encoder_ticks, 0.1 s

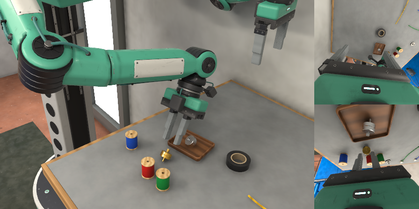R joints 59 17 -87 84 -131 108 -21, 556 -113 60, 1 -49 -87, 100 -1 2, 26. L joints 63 9 -45 74 49 -116 44, 690 79 281, 0 0 -100, 0 -100 0, 110. Torso joints 774. Camera 951 -631 588, -55 63 -55, 76 66 0
2714,2242,1055,3008,556,3274,1810,26,2762,2151,1537,2890,2601,733,2548,110,774

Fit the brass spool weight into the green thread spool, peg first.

2737,2224,1004,2976,590,3253,1814,26,2761,2150,1537,2890,2600,733,2549,110,774
